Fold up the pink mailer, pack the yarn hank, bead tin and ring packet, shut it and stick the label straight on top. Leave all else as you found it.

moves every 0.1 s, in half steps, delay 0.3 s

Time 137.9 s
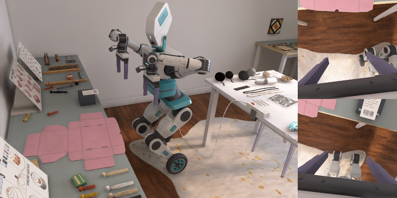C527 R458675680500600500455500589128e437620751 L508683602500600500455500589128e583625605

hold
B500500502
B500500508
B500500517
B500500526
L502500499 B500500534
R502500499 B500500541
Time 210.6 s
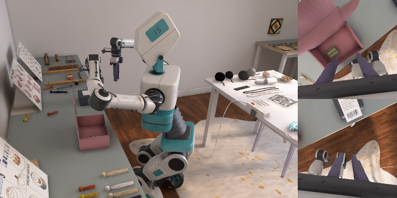C527 R452680675500600500527501596030e503629729 L427679584500600500527500596063e440634513

B505499463
L499500498 B504500473
B502500484
R496498497 L500500496
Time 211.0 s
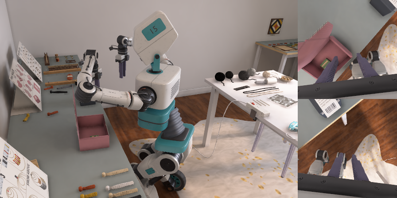C527 R460680686500600500539500592030e518629733 L422679599500600500540500592063e425634529

L501500497
hold
L498500501500498500500
hold
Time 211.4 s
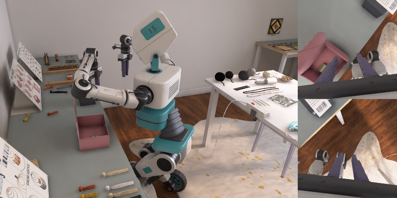C527 R462679689500600500543500590030e521629733 L422679603500600500543500590063e422634531

hold
L496490500502502504510
L478444501509506520500e519468484
L457396503517512536517e534448473
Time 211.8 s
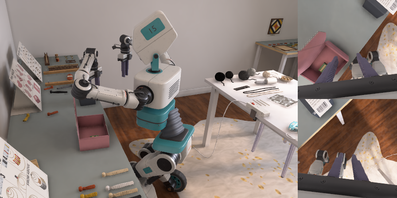C527 R462679689500600500543500590030e521629733 L421679603500600500543500591063e422634531

L446384497517516541500e531460472
L435400489513518538521e522480476
L418426477505520529500e519488475
L409448466497520521500e517490479
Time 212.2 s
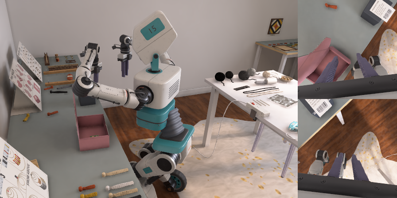C527 R462679689500600500543500590030e521629733 L415664603482598510549500587063e428626527

L398474453491520513500e507502486
L394496439486520507500e497514493
L404516428483518501500e496522486
L422530418484516499500e499526478
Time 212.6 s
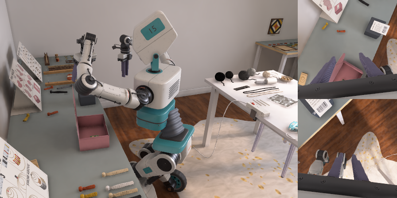C527 R462679689500600500543500590030e521629733 L396649597465592516561509579084e431625522

L444542405487512495500e505534464
L461552394490510493500e515540451
L476560388493508490500e522544443
L487564382495506489500e526546443
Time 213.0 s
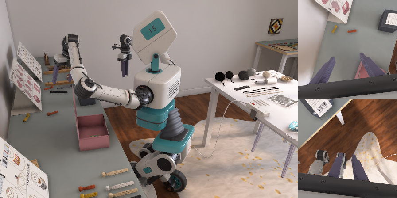C527 R462679689500600500543500590030e521629733 L377653581468594510571517568084e430631518

L491566383494504487500e529544449
L489566383494504487500
L488564384495506489500
L489564383497506488500
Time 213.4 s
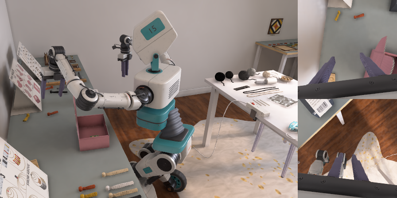C527 R462680689500600500543500590030e521629733 L372666555476597507576514563084e436641505

L489564383494504487500
L489564383494504487500
L489562383494506487500
L489562382495506489500
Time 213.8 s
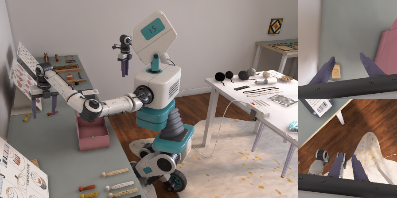C527 R462679689500600500543500590030e521629733 L369681529486599506580508559084e441649499

L487562382495506489500e489500510
L488558391493504490500e480494518
L494534435493502494500
L497510479
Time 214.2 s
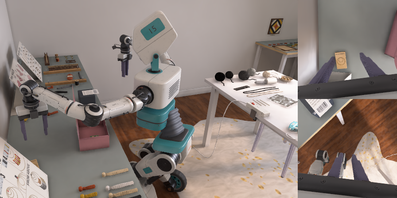C527 R462679689500600500543500590030e521629733 L367695502496600503583501555084e440651499

hold
hold
hold
hold
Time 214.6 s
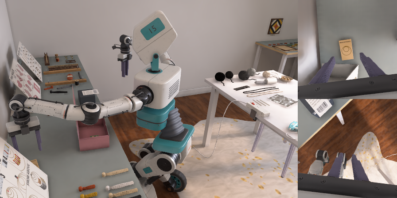C527 R462679689500600500543500590030e521629733 L366701490500600500584500554084e438650501

L496550502
L495600503500502500500
L498604501
L501582502
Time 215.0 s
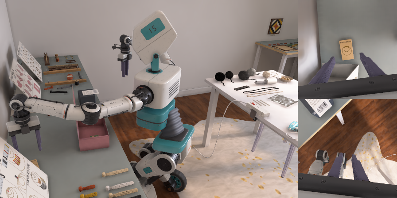C527 R462679689500600500543500590030e521629733 L365706491500600499584500554084e438652500

L501554502
L500532500503500501460
L500514500501500502460
L500504500500500500460
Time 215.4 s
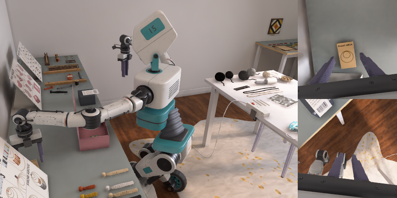C527 R462679689500600500543500590030e521629733 L365724491501600499585500553084e439657499

hold
L500500500500500500460
L500500500500500500460
L500498500500500500490
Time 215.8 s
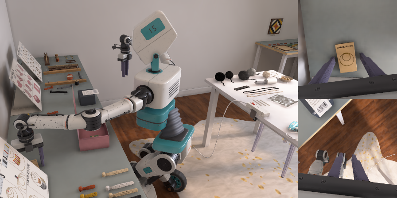C527 R462679689500600500543500590030e521629733 L365726491500600500585500553067e439657499

L500486500500500500490
L500466500500500500490
L500434500
L500406500
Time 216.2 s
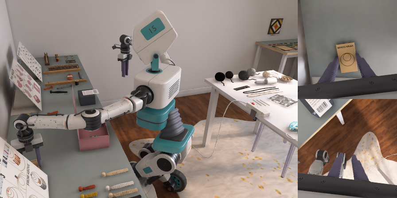C527 R462679689500600500543500590030e521629733 L365726491500600500585500553056e440657498

L500394500e492464515
L500402500
L500440500
hold
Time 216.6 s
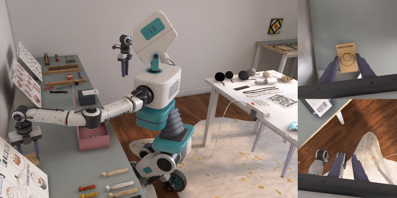C527 R462679689500600500543500590030e521629733 L365709491500600500585500553056e438652500

hold
L500502500
hold
hold
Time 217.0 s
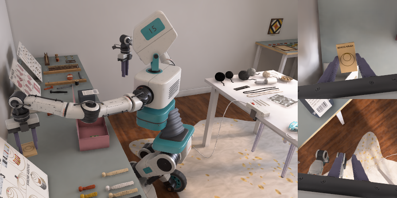C527 R462679689500600500543500590030e521629733 L365699491500600500585500553056e437649502

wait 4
L501500497
hold
L500500500
hold
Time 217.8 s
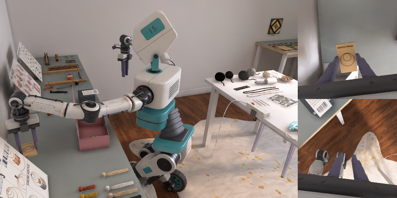C527 R462679689500600500543500590030e521629733 L365699491500600500585500553056e437649502

L500494509501500502500
L495470551502502508500
L493444594501502513500
L492432614501502515500
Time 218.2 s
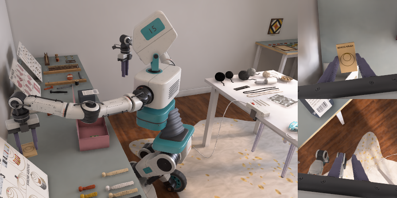C527 R462679689500600500543500590030e521629733 L365699492500600500585500553056e437649502

L493430616503504516500
L491430617503504516500
L491430617503504516500e487472519
L491430617503504516500e483466526
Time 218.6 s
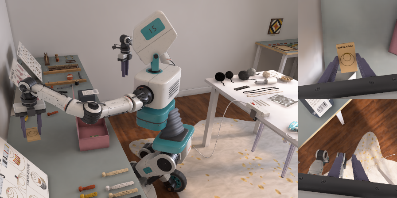C527 R462679689500600500543500590030e521629733 L363683518486599501585512551056e439648500

L493430616503504516500e477464535
L491432617503504516500e477466540
L493432616503504516500e477464544
L504434611502506514500e478460548
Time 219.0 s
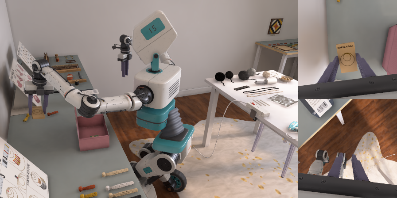C527 R462680689500600500543500590030e521629733 L361667544474596503584522549056e435641506

L514438606501508511500e483460548
L530444601501510506500e488462545
L547450595502512504500
L565456587501514497500e499464536
